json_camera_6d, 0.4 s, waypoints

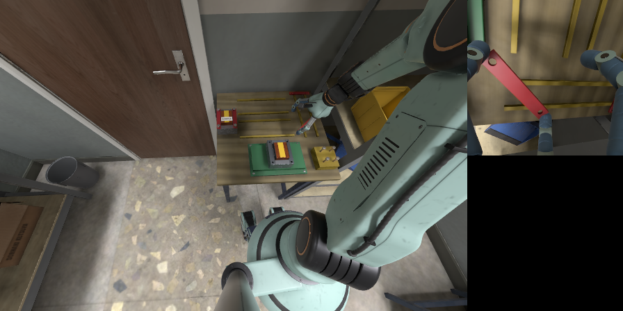R 301 -164 684, -21 21 96, 31 -91 26, 111, tips 0 -71 146, 44 26 147, -59 35 146. Base. Camera 1492, 0 -42 -91
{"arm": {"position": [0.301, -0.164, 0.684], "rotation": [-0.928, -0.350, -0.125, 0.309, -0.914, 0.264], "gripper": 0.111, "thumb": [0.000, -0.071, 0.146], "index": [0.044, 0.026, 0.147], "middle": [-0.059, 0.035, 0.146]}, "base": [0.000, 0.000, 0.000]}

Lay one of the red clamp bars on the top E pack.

{"arm": {"position": [0.281, -0.135, 0.659], "rotation": [-0.965, -0.082, -0.248, 0.007, -0.958, 0.287], "gripper": 0.096, "thumb": [0.001, -0.061, 0.147], "index": [0.045, 0.026, 0.148], "middle": [-0.050, 0.022, 0.148]}, "base": [0.000, 0.000, 0.000]}
